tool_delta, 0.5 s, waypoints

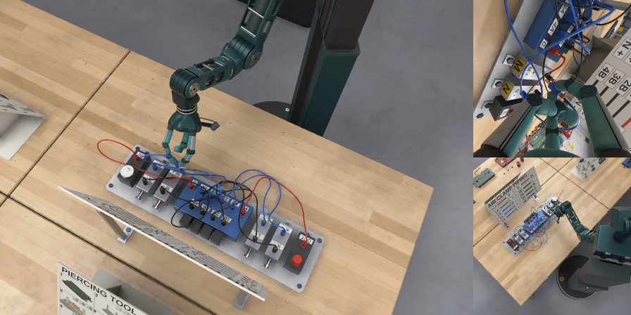R -148 1102 534, -21 63 -75, -24 -78 -58, 21, tips 0 30 106, 13 7 153, -11 6 152. Base. Camera 1233, 2 90 44, 100 -2 0

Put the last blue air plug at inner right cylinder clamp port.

R482484538505500492486t500500500i485491491m514492491 B500500500
